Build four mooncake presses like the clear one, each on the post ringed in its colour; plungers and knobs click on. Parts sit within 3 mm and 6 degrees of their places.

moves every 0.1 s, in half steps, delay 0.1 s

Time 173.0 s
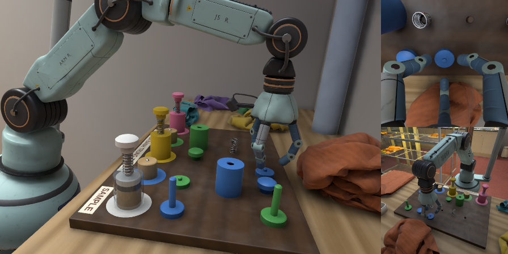C518 R545558381500600500562500578050t500467647i528517647m471516647e463483405

hold
hold
R499508502
R499518502
R500526500
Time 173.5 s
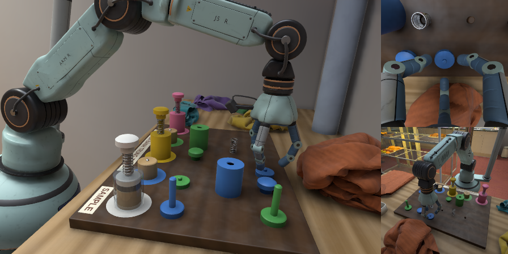C518 R545559381500600500562500578050t500467647i528517647m471516647e463483405

R498530499t500505500i496497500m505497500
R500524500
R500516500t500505500i496497500m505497500
Rt500505500i495497500m505497500
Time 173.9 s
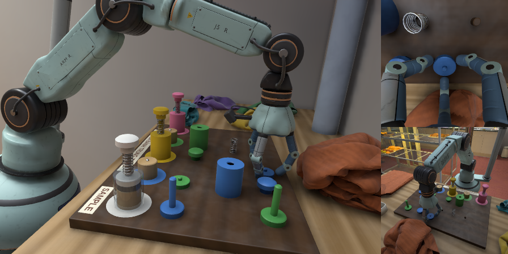C518 R545564381500600500562500578043t500471647i526515647m475515647e464484405

Rt500505500m505497500
R500506500t500502499i497499499m503498499
Rt500506497i492495496m508495496
Rt500510496i487492494m513492494
Rt500512496i486492494m514492494
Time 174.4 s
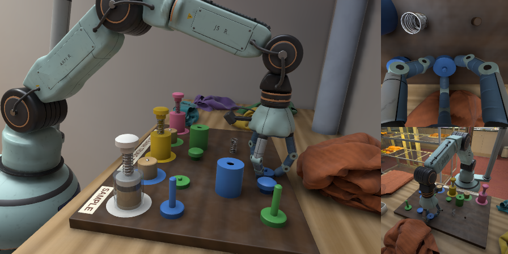C518 R545565381501600500562500578038t500473647i524513647m477513647e464484405

R499502502t500511496
R499488502
R496470499
R478448498500498500500
